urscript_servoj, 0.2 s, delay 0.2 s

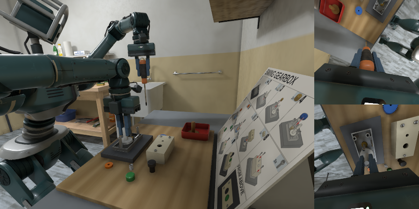R joints 100 35 -96 108 -83 87 -9, 423 -115 933, 0 0 -100, 99 -17 0, 14. L joints 141 22 -123 90 137 -83 149, 442 101 1109, 0 -2 -100, -99 -13 0, 29. Torso joints 336. Base. Camera 641 -580 1159, -20 94 -26, 98 20 -6
servoj([1.7413, 0.6196, -1.6797, 1.8823, -1.4426, 1.5226, -0.1524]) # right
rq_move(223) # right
servoj([2.4634, 0.3858, -2.1544, 1.5726, 2.3950, -1.4520, 2.5921]) # left
rq_move(188) # left
set_torso([0.336])
set_base([0.000, 0.000, 0.0000])

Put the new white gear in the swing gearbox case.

servoj([1.7195, 0.6195, -1.6899, 1.8853, -1.4663, 1.5058, -0.1498]) # right
rq_move(255) # right
servoj([2.4642, 0.3858, -2.1538, 1.5709, 2.3960, -1.4540, 2.5914]) # left
rq_move(253) # left
set_base([0.000, 0.000, -0.0001])
